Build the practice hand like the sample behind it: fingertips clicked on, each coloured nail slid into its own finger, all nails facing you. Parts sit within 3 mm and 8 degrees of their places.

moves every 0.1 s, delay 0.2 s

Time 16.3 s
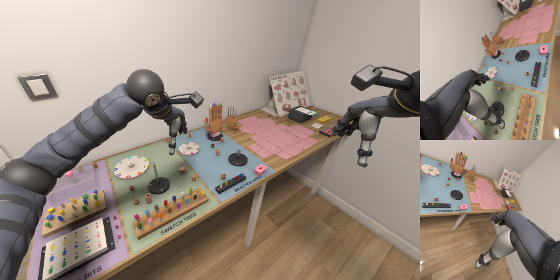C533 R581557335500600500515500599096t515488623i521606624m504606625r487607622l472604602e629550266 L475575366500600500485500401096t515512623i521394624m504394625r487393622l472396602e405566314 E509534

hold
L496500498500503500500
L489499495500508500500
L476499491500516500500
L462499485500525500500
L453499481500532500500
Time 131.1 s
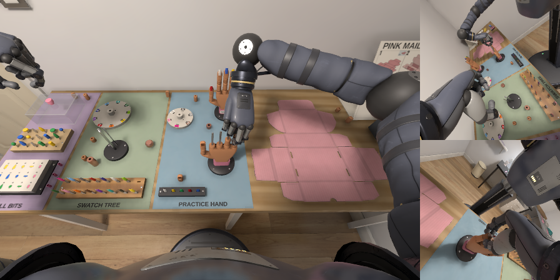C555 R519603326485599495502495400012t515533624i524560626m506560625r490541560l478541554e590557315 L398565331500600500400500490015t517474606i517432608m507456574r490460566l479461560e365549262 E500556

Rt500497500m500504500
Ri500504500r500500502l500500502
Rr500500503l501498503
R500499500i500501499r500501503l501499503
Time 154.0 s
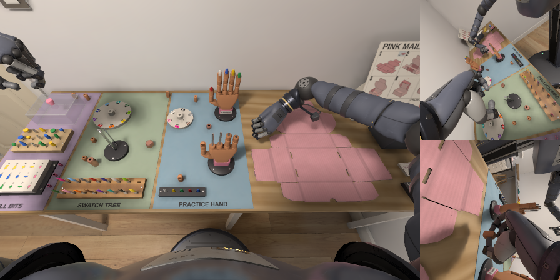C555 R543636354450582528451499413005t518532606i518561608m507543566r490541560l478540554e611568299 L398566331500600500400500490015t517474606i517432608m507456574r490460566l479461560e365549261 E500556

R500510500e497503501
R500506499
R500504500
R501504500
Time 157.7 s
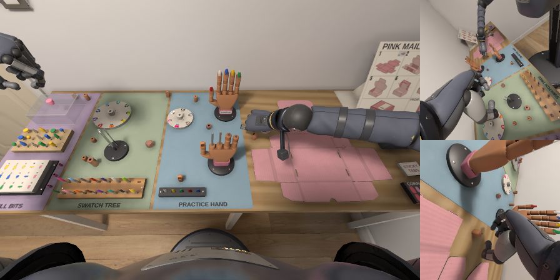C555 R545634355526585546406511533015t517525606i517568608m507543574r491541566l479539560e621562290 L398566331500600500400500490015t517474606i517432608m507456574r490460566l479461560e365549261 E500556

R500508501
R500508501
R500505500
hold
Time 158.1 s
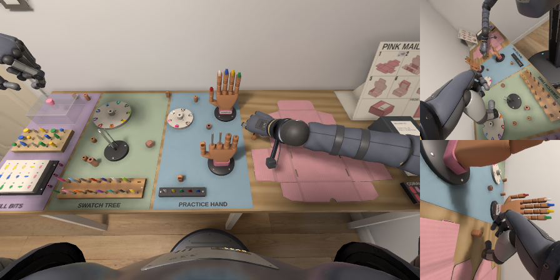C555 R546636355528582549413500549015t517525606i517568608m507543574r491541566l479539560e622572286 L398566331500600500400500490015t517474606i517432608m507456574r490460566l479461560e365549261 E500556

R500501500
hold
hold
hold
R500503500501500500500
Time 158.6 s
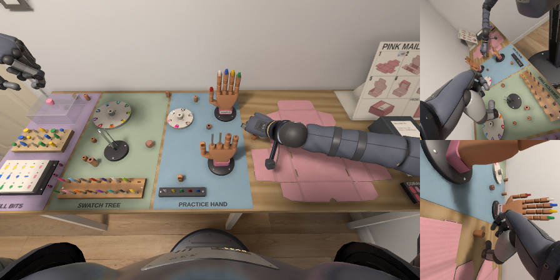C555 R546637355528582550413500549015t517525606i517568608m507543574r491541566l479539560e621573286 L398566331500600500400500490015t517474606i517432608m507456574r490460566l479461560e365549261 E500556

R500508500
R499514500
R499518500500501500500t500501500i500499500
R500516500t500503499i500497499m500500499r500500499l500500499
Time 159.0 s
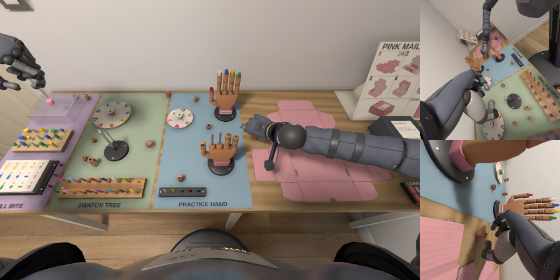C555 R545640356528582550413500549015t517525606i517568608m507543574r491541566l479539560e621574286 L398566331500600500400500490015t517474606i517432608m507456574r490460566l479461560e365549261 E500556

R500510500t500501500i500499500m500501500r499500500l501500500
R501504500t500502499i500498499m500500499r500500499l500500499
Rt500500501i500501500m500500501r500500501l500500501
hold
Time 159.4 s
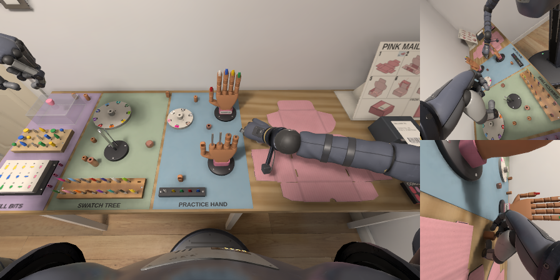C555 R545645356528582550413500550013t517527606i517567608m507543574r490541566l479539559e620577285 L398566331500600500400500490015t517474606i517432608m507456574r490460566l479461560e365549261 E500556

Rt501503501i501496501
Rt501505500
Ri500495500
Rt500500499i500499499r500500499
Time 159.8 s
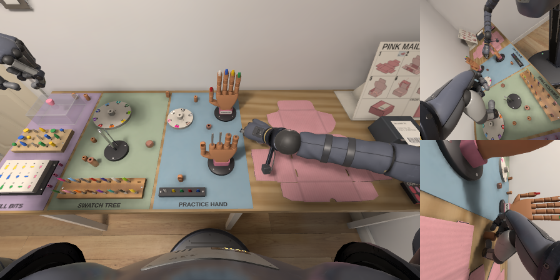C555 R545645356528582550413500550010t517528607i518565608m507543574r490541566l479539560e620577285 L398566331500600500400500490015t517474606i517432608m507456574r490460566l479461560e365549261 E500556

Rt500501498i500499498m500500498r500500497l500500498
Rm500500497
Rt500503499i500498500m500500497r500500497l501500497
Ri500498500m500500497r500500497
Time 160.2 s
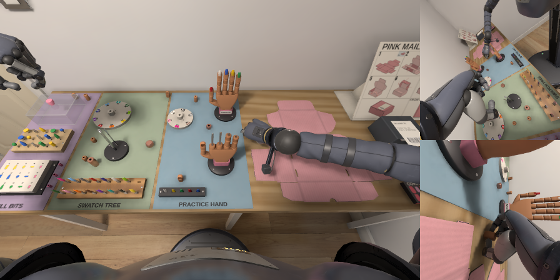C555 R545645356529582550413500550008t518529606i518562607m507544573r490541565l479539559e620577285 L398566331500600500400500490015t517474606i517432608m507456574r490460566l479461560e365549261 E500556

Rm500500497l501500498
Rt500503499m500500497r500501497l500500498
Ri500498499m500500497
Rl500501499
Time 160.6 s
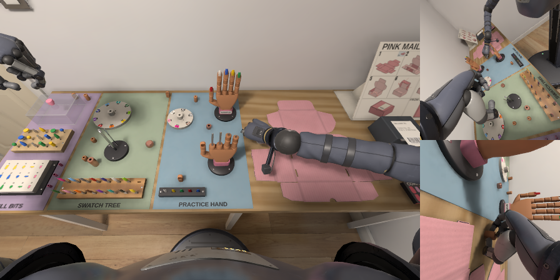C555 R545645356529582550413500550006t518531606i518561607m507544569r490540562l479539556e620577285 L398566331500600500400500490015t517474606i517432608m507456574r490460566l479461560e365549261 E500556

Ri500497499l500501499
hold
hold
R500493500
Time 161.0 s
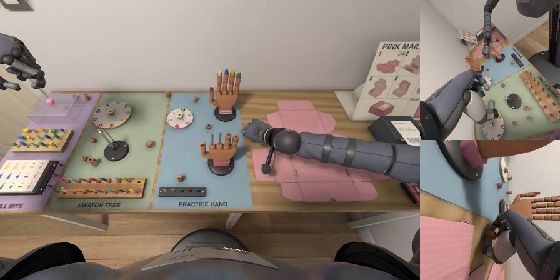C555 R545645356528582550413500550005t518532606i518561607m507544567r490541560l479540555e620577285 L398566331500600500400500490015t517474606i517432608m507456574r490460566l479461560e365549261 E500556

R500485500
R500471500
R499459500500498500500
R496456499500489500500e509469501
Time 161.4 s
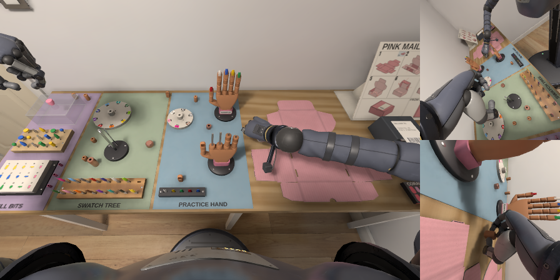C555 R546641355529582550413500550005t518532606i518561607m507544567r490541560l479540554e620576285 L398566331500600500400500490015t517474606i517432608m507456574r490460566l479461560e365549261 E500556

R492460497500480500500
R490470496500474500500
R489478496499472500500i501496499
R490484498499473500500l500500499
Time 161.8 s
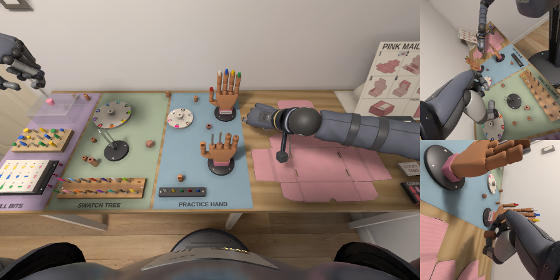C555 R543623355518582555405500531005t518532606i518561607m507544567r490541560l479540554e624564285 L398566331500600500400500490015t517474606i517432608m507456574r490460566l479461560e365549261 E500556

R491487499500477500500r499500499
R492489499500479500500e498485505
R492490497500478500500e499501502
R490488494500474500500e499514501
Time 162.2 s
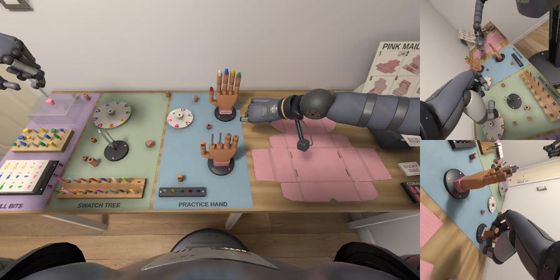C555 R538616354497582558400501494005t518532606i518561608m507544567r490541559l478540554e625551287 L398566331500600500400500490015t517474606i517432608m507456574r490460566l479461560e365549261 E500556

R488486490499470500500e495518505
R487484487499468501500e492510510
R486483484500466501500
R485481481500465500500
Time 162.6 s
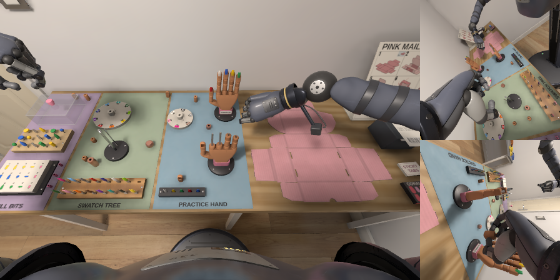C555 R532611350475582551411500455005t518532606i518561608m507544567r490541559l478540553e623555288 L398566331500600500400500490015t517474606i517432608m507456574r490460566l479461560e365549261 E500556

R485482477500465500500
R485484475500466500500
R485484473500466499500e479495522
R485483473500466499500e478492522
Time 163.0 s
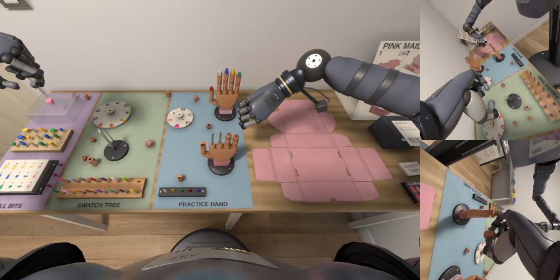C555 R525602341452581532445500417005t518532606i518561608m507544567r490541559l478540553e618556295 L398565331500600500400500490015t517474606i517432608m507456574r490460566l479461560e365548262 E500556

R485484474500468499500e477493521
R488489479499475500500e480495517
R492495486499483500500e486498511
R497502493500491500500
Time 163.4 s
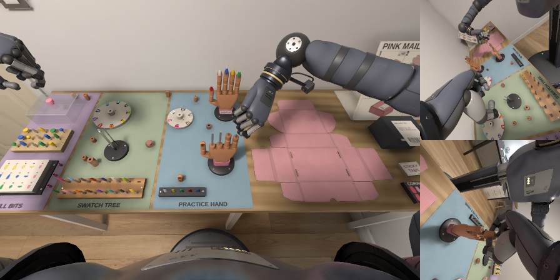C555 R519596328443582506490501400005t518532606i518561608m507544567r490541559l478540553e609554304 L398566331500600500400500490015t517474606i517432608m507456574r490460566l479461560e365549261 E500556

R499505498
R500506500
R500504500
hold
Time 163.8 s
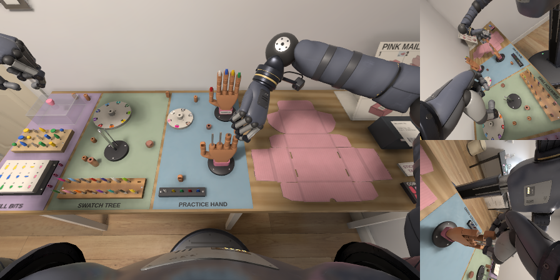C555 R517597325442582499502500400005t518532606i518561608m507544567r490541559l478540553e605554307 L398566331500600500400500490015t517474606i517432608m507456574r490460566l479461560e365549261 E500556

hold
hold
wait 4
R500501499500503498500
R500502499500507497500
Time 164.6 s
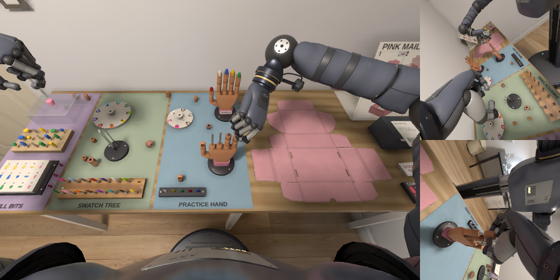C555 R517598325442582499501500400005t518532606i518561608m507544567r490541559l478540553e605555307 L398566331500600500400500490015t517474606i517432608m507456574r490460566l479461560e365549261 E500556

R500503500500508497500
R500503500500508498500
R500504500500505499500
R500505500
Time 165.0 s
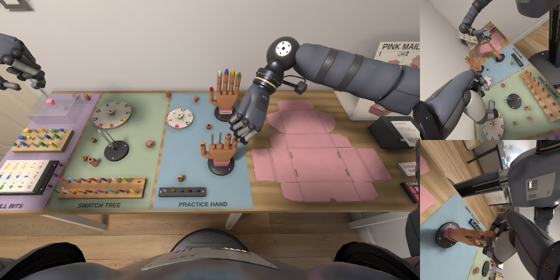C555 R517599326446584504492500400005t518532606i518561608m507544567r490541559l478540553e606555306 L398566331500600500400500490015t517474606i517432608m507456574r490460566l479461560e365549261 E500556

R500505500
R500504500
hold
hold
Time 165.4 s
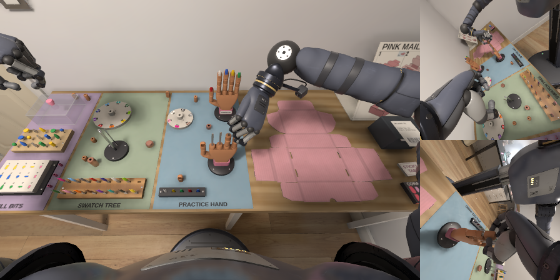C555 R517600326446584506489500401005t517532606i518561608m507544567r490541559l478540553e607555305 L398566331500600500400500490015t517474606i517432608m507456574r490460566l479461560e365549261 E500556

hold
R500503500t501506498i501492495r500500501
R500505500t502512495i502486492
R501507500t503518491i504482488m500501498r500501499l500501499
